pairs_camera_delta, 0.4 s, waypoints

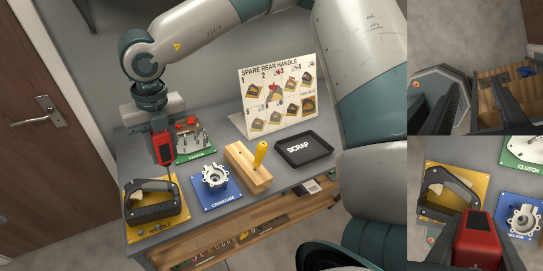R -104 51 497, 1 72 70, 89 -32 32, 42. L -455 212 399, 0 72 70, -26 -67 69, 51. Base. Head -24 44. Camera 595, 0 -72 -70

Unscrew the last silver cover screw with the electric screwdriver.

R: position x=+4 y=+16 z=+15 rotation rx=-0.1 ry=+0.2 rz=-0.2 grip=-10 | L: position x=-1 y=+0 z=+0 | base forward=+0 left=+0 turn_left=+0.0
